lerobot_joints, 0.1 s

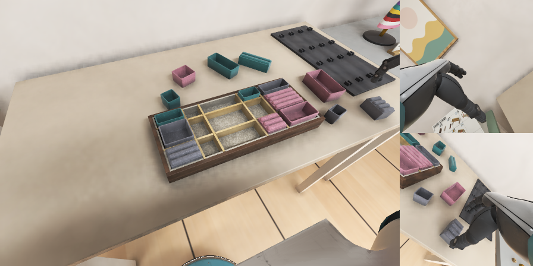R joints 141 120 -99 102 -91 79 162, 349 -614 86, 1 0 -100, 100 0 1, 82, tips 15 -1 125, 21 95 125, 4 95 125. L joints 30 109 35 133 82 -66 59, 460 302 377, 57 0 -82, -82 1 -57, 96, tips 15 12 123, 21 -106 124, 4 -106 125. Torso joints 171. Base. Head -22 54. Camera 198 -27 393, 55 -22 -81, -37 -93 0
{"right_j1.pos": 141.2, "right_j2.pos": 120.4, "right_j3.pos": -99.4, "right_j4.pos": 101.7, "right_j5.pos": -91.2, "right_j6.pos": 79.4, "right_j7.pos": 161.5, "right_grip.pos": 85, "right_thumb_x.pos": 14.9, "right_thumb_y.pos": -1.3, "right_thumb_z.pos": 124.6, "right_index_x.pos": 21.0, "right_index_y.pos": 95.1, "right_index_z.pos": 125.0, "right_middle_x.pos": 3.9, "right_middle_y.pos": 95.3, "right_middle_z.pos": 125.2, "left_j1.pos": 30.3, "left_j2.pos": 109.3, "left_j3.pos": 35.4, "left_j4.pos": 133.0, "left_j5.pos": 82.1, "left_j6.pos": -66.0, "left_j7.pos": 58.5, "left_grip.pos": 100, "left_thumb_x.pos": 15.2, "left_thumb_y.pos": 12.0, "left_thumb_z.pos": 123.1, "left_index_x.pos": 21.2, "left_index_y.pos": -105.7, "left_index_z.pos": 124.2, "left_middle_x.pos": 4.1, "left_middle_y.pos": -106.2, "left_middle_z.pos": 125.3, "t1.pos": 170.9, "forward.pos": 0.0, "left.pos": 0.0, "turn_left.pos": 0.0, "pan.pos": -21.9, "tilt.pos": 53.9}

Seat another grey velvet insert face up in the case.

{"right_j1.pos": 139.6, "right_j2.pos": 121.9, "right_j3.pos": -100.3, "right_j4.pos": 103.9, "right_j5.pos": -96.2, "right_j6.pos": 75.8, "right_j7.pos": 169.6, "right_grip.pos": 85, "right_thumb_x.pos": 14.8, "right_thumb_y.pos": -1.3, "right_thumb_z.pos": 124.6, "right_index_x.pos": 21.0, "right_index_y.pos": 95.3, "right_index_z.pos": 125.0, "right_middle_x.pos": 3.9, "right_middle_y.pos": 95.5, "right_middle_z.pos": 125.2, "left_j1.pos": 30.3, "left_j2.pos": 109.3, "left_j3.pos": 35.4, "left_j4.pos": 133.0, "left_j5.pos": 82.1, "left_j6.pos": -66.0, "left_j7.pos": 58.5, "left_grip.pos": 100, "left_thumb_x.pos": 15.1, "left_thumb_y.pos": 12.0, "left_thumb_z.pos": 123.1, "left_index_x.pos": 21.2, "left_index_y.pos": -105.7, "left_index_z.pos": 124.2, "left_middle_x.pos": 4.1, "left_middle_y.pos": -106.2, "left_middle_z.pos": 125.3, "t1.pos": 170.9, "forward.pos": 0.1, "left.pos": -0.2, "turn_left.pos": 0.0, "pan.pos": -21.9, "tilt.pos": 53.9}
